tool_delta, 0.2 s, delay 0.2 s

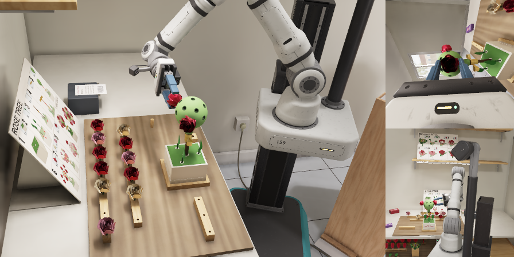R -9 609 1024, 31 17 -93, -13 98 14, 44. Base. Camera 870, 5 57 82, 100 -8 0

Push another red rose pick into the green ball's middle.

R500500500500500500532
